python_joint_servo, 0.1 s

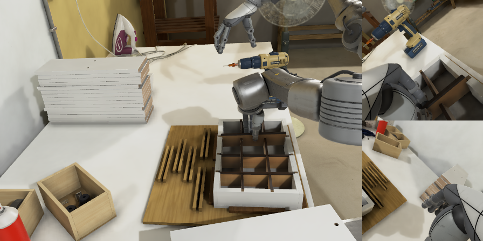R joints 26 117 -8 120 -78 61 -145, 462 -371 269, 0 0 -100, 100 0 0, 104, tips 9 -10 133, 25 112 135, 7 113 135, -11 113 131. L joints 97 36 -88 113 111 -39 -24, 483 -110 73, 0 0 -100, 34 94 0, 0, tips 17 -42 134, 23 -58 135, 6 -58 135, -11 -57 131. Torso joints 620. Base. Camera 790 760 676, -8 -86 -51, -99 15 -9
right.servo_j([0.449, 2.041, -0.144, 2.086, -1.369, 1.059, -2.533])
right.gripper.move(0.104)
right.move_thumb(0.009, -0.010, 0.133)
right.move_index(0.025, 0.112, 0.135)
right.move_middle(0.007, 0.113, 0.135)
right.move_ring(-0.011, 0.113, 0.131)
left.servo_j([1.688, 0.630, -1.538, 1.971, 1.933, -0.675, -0.414])
left.gripper.move(0.000)
left.move_thumb(0.017, -0.042, 0.134)
left.move_index(0.023, -0.058, 0.135)
left.move_middle(0.006, -0.058, 0.135)
left.move_ring(-0.011, -0.057, 0.131)
torso.move(0.620)
base.move(0.000, 0.000, 0.000)

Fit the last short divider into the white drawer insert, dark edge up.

right.servo_j([0.450, 2.042, -0.146, 2.086, -1.368, 1.058, -2.534])
left.servo_j([1.674, 0.621, -1.557, 1.972, 1.906, -0.658, -0.405])
left.move_thumb(0.020, -0.077, 0.115)
left.move_index(0.021, -0.037, 0.125)
left.move_middle(0.006, -0.048, 0.130)
left.move_ring(-0.011, -0.052, 0.129)
